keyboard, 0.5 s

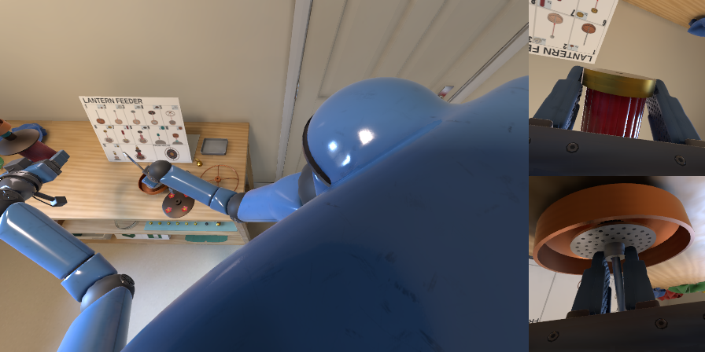R -504 691 392, -63 73 27, -40 0 -92, 18. L -681 456 330, -38 38 84, -91 0 -41, 65. Base. Camera 1584, 0 86 51, 100 0 0

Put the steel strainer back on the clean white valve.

R> f1 z18 L> x11
